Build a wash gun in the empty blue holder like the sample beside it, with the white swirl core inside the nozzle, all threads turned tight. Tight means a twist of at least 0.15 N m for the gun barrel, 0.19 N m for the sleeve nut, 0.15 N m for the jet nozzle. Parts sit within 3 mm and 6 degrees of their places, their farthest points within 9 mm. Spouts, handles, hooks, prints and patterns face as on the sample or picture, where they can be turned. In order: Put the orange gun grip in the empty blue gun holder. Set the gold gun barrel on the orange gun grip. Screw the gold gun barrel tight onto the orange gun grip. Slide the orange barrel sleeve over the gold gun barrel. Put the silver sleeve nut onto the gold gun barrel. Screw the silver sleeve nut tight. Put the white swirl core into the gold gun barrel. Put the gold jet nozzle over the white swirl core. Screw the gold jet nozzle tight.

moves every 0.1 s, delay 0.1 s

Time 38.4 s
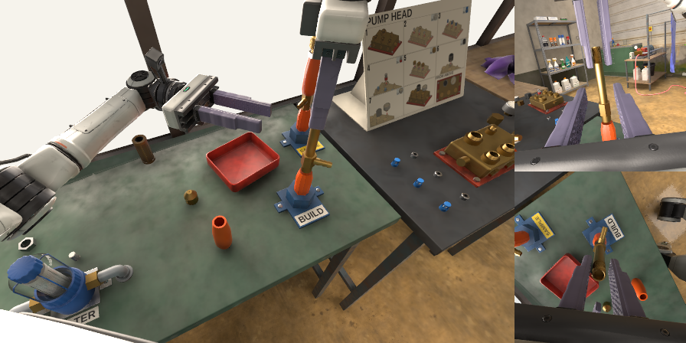C550 R526568331500600500487500401027e580505278 L505574339593498462462500407040e414577296 E512550

R500501500500446500500e502506502
R500500500500446500500
R499500499499445500500
R500500500500445500500
R500500500500447500500
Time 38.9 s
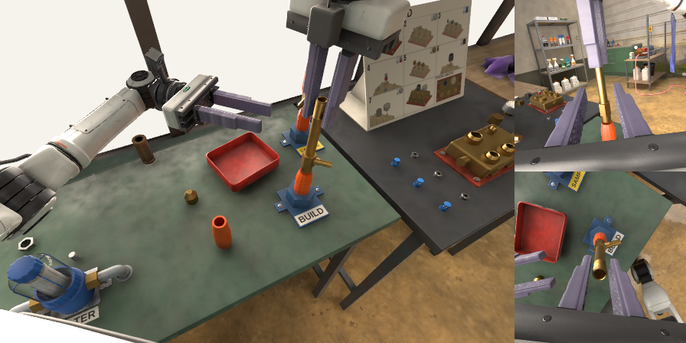C550 R526568330500600500579500439027e581509280 L505574339593498462462500407040e414577296 E512550

R500500500500452499500
R499500500500460500500
R500500500500477500500
hold
hold
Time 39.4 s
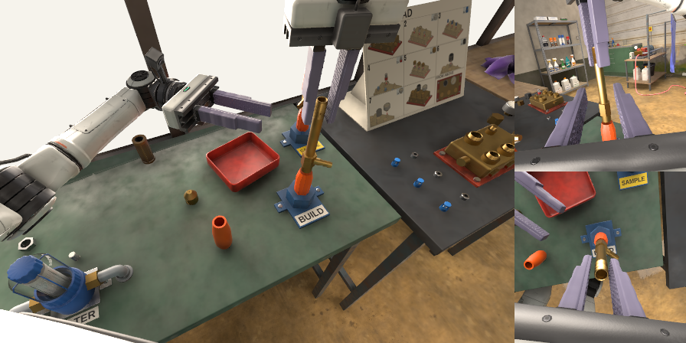C550 R526568330500600500599500513027e582512281 L505574339593498462462500407040e414577296 E512550

R500500500500500500474
hold
hold
hold
hold
hold
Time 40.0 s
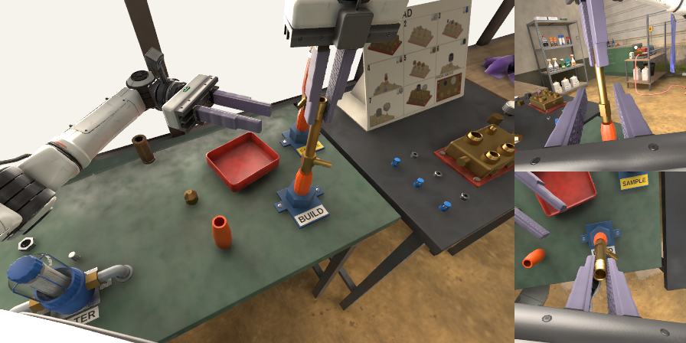C550 R526568330500600500599500514018e582512281 L505574339593498462462500407040e414577296 E512550

R500500500500503500500
R500500500500517500500e499494498
R500500500500533500500
R499500500500545500500
R500501500500551500500
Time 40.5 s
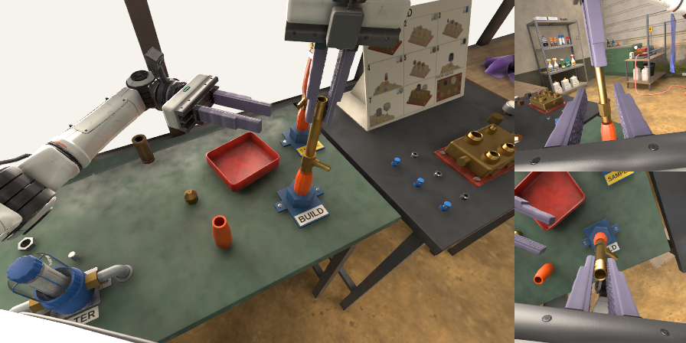C550 R526568331500600500598500478018e582510280 L505574339593498462462500407040e414577296 E512550

R500501500500554500500
R500500500500554500500
R500501500500554500500e497491498
R500501500500554500500
R500501499500554500500
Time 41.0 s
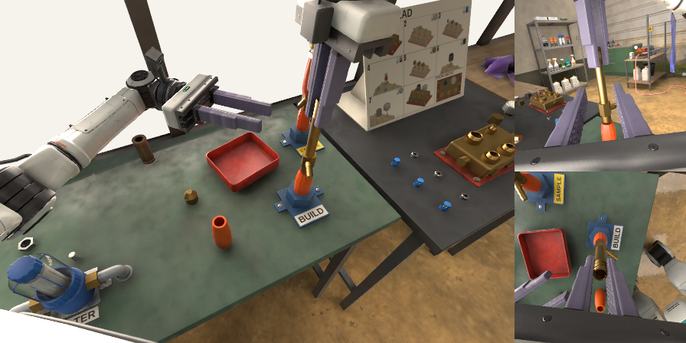C550 R526568331500600501532501405018e581507279 L505574339593498462462500407040e414578296 E512550

R500501499499554500500
R500501499499554500500e496490496
R500501499500555500500
R500501499500555500500
R500501499499554500500
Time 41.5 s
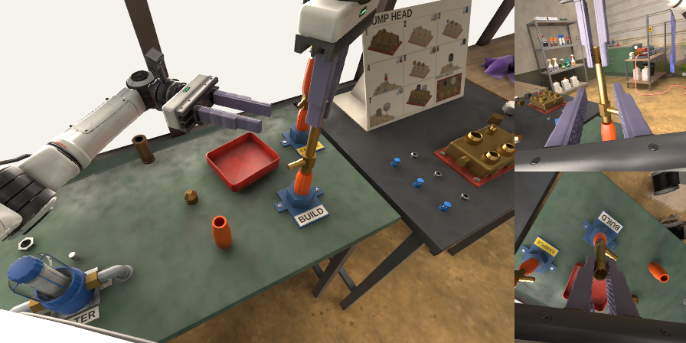C550 R526568331500600501434501425018e579502277 L505575339593498462462500407040e414577296 E512550

R500501499499554500500
R500501499499554500500
R500501499499554500500e493489495
R500501499499554500500
R499501499500554500500
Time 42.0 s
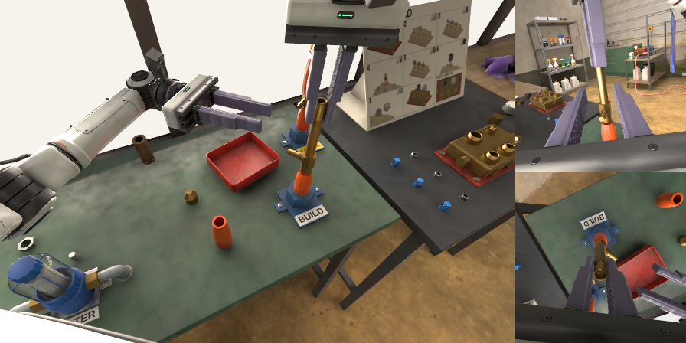C550 R526568331500600500402500519018e577497275 L505575339593498462462500407040e414577296 E512550

R499501499500554500500
R500501499499554500500
R500501500499554500500
R500501500499554500500e488489494
R500501499500553500500
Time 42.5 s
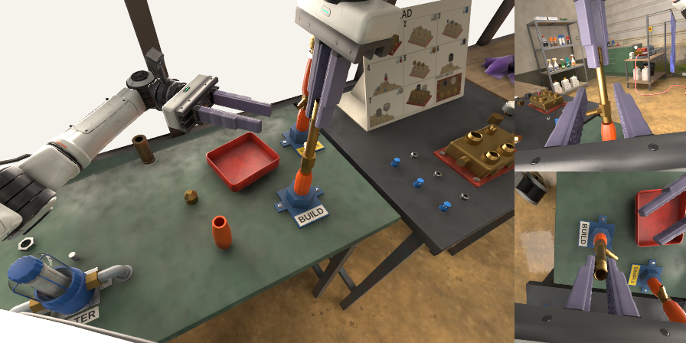C550 R526568331500600500467500594018e573492272 L505575339593498462462500407040e414577296 E512550

R500501499500548500500
R499501500499540500510
R499500500499523500509
R500500500500507500500
R500500500500501500500
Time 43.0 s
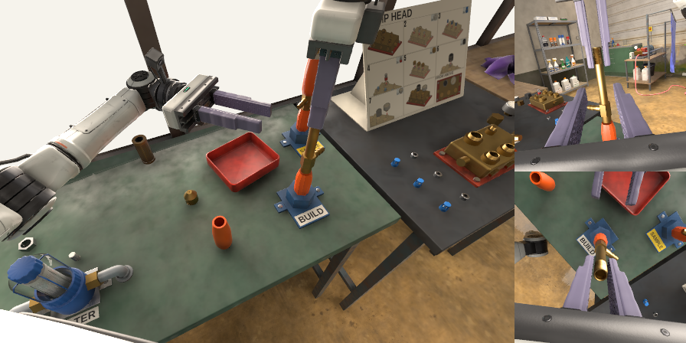C550 R526569330500600500535500594028e568487269 L505575339593498462462500407040e414577296 E512550

hold
R500500500
hold
hold
hold
